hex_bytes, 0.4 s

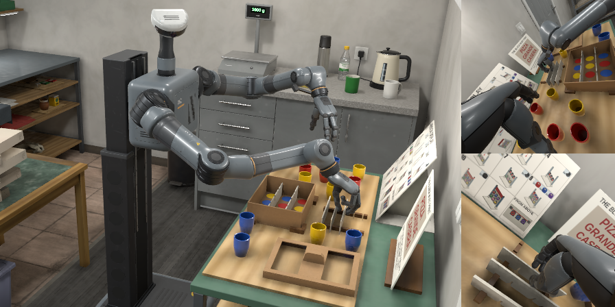R 417 814 1577, 0 100 0, 95 0 -32, 13, tips 17 31 123, 25 60 125, 6 61 124, -13 40 66. L 374 666 1904, -1 100 0, -44 -1 90, 96, tips 17 13 122, 29 -106 123, 6 -107 125, -13 -40 67. Base. Camera 878, 2 37 93, 100 -5 0

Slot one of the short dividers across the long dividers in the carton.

8017F983F800800800FFF80183D8007FA7B67FA8007B3801800800800800800800800800800000800800800800800800800800800800800800800800800
